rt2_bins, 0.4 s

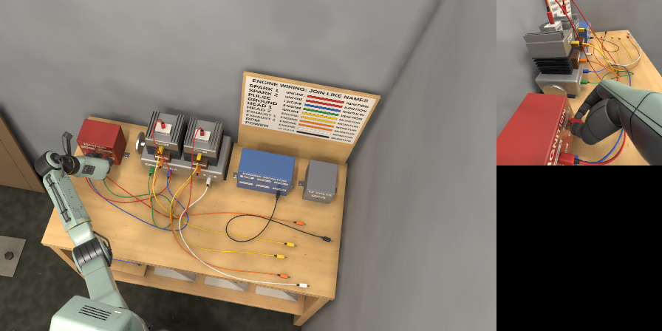R 679 421 105, 60 22 -77, 2 -97 -26, 0, tips 21 43 147, 21 70 149, 8 54 75, -14 52 67. Base. Camera 36 -247 1746, 43 8 -90, 30 -95 6

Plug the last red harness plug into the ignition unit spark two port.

0 128 128 128 128 128 128 255 129 138 122 130 118 121 128 128 128 128 128 128 128 128 128
